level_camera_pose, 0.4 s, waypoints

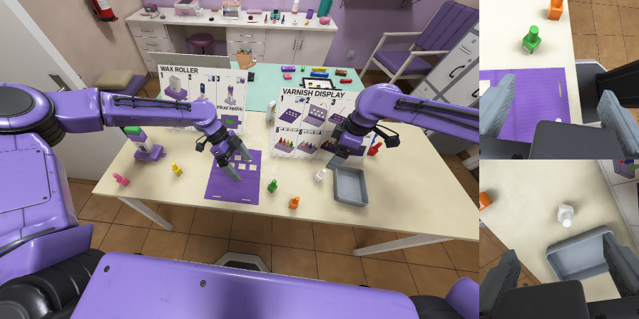R 322 449 336, 0 100 0, 49 0 87, 94. L 10 477 305, 55 75 -36, -37 -16 -91, 94. Base. Head 7 55. Camera 1438, 0 82 58, 100 0 0
R580612334500600500549500587094 L502619326555575464463484409094 B500500500 E500500

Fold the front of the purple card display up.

L502621322561571465451499413094
